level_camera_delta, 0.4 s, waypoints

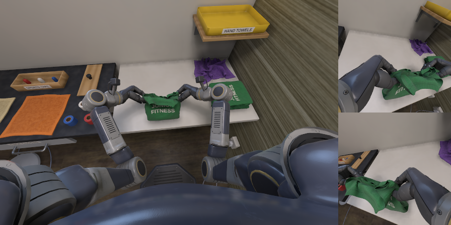R 30 516 382, -77 61 -18, -10 17 98, 3, tips 14 34 126, 22 52 126, 5 52 126, -12 47 120, -27 49 110. L -116 501 370, 80 60 -2, 10 -17 -98, 3, tips 13 -35 125, 21 -53 126, 5 -53 127, -11 -43 119, -28 -49 109. Base. Head -6 60. Camera 1464, 0 87 50, 100 0 0

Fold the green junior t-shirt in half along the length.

R497516527480500498497t508551471i496471484m500485492r500499499l500500500 L497518531480500498497t508450471i497529485m500516491r500500500l500500500 B500500500
